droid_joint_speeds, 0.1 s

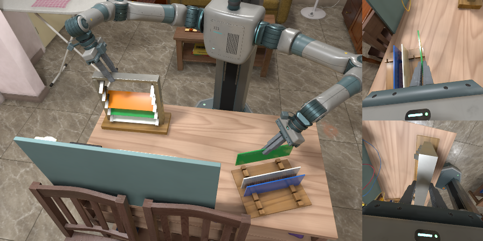R joints 115 40 -100 58 -56 104 -87, 680 -331 331, -11 33 -94, -94 -35 -1, 44. L joints 108 72 -109 100 -70 57 -28, 635 402 146, 34 -42 -84, -78 -63 0, 4. Torso joints 603. Base. Camera 1347 416 1110, -56 -33 -76, -47 88 -4

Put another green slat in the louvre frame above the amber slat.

[0.00, 0.00, 0.00, 0.00, 0.00, 0.00, 0.00, 0.74, 0.28, -0.06, -0.13, 0.57, -0.25, -0.19, 0.44, 1.00, -0.003, 0.000, 0.000, 0.00]
